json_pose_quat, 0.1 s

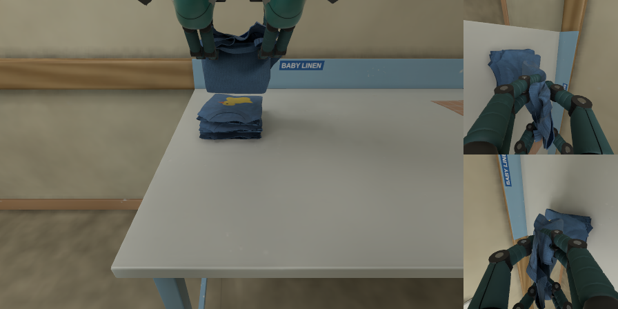R 637 -67 1006, 76 3 -65, -65 -4 -76, 4, tips 0 -13 147, 12 7 148, -12 9 148. L 633 43 1005, 75 -6 -66, 66 -5 75, 3, tips 0 12 147, 12 -7 148, -12 -8 148. Base. Head 0 34. Camera 196 0 1057, 83 0 -56, 0 -100 0
{"right": {"position": [0.637, -0.067, 1.006], "rotation": [0.299, -0.661, 0.624, -0.289], "gripper": 0.004, "thumb": [0.000, -0.013, 0.147], "index": [0.012, 0.007, 0.148], "middle": [-0.012, 0.009, 0.148]}, "left": {"position": [0.633, 0.043, 1.005], "rotation": [0.304, 0.668, 0.619, 0.279], "gripper": 0.003, "thumb": [0.000, 0.012, 0.147], "index": [0.012, -0.007, 0.148], "middle": [-0.012, -0.008, 0.148]}, "base": [0.000, 0.000, 0.000], "head": [0.001, 0.599]}

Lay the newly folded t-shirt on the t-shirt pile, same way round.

{"right": {"position": [0.661, -0.064, 1.003], "rotation": [0.300, -0.655, 0.628, -0.295], "gripper": 0.000, "thumb": [0.000, 0.000, 0.142], "index": [0.012, -0.003, 0.144], "middle": [-0.012, -0.001, 0.144]}, "left": {"position": [0.657, 0.045, 1.002], "rotation": [0.310, 0.672, 0.612, 0.280], "gripper": 0.000, "thumb": [0.000, 0.000, 0.142], "index": [0.012, 0.002, 0.144], "middle": [-0.012, 0.001, 0.144]}, "head": [0.001, 0.597]}
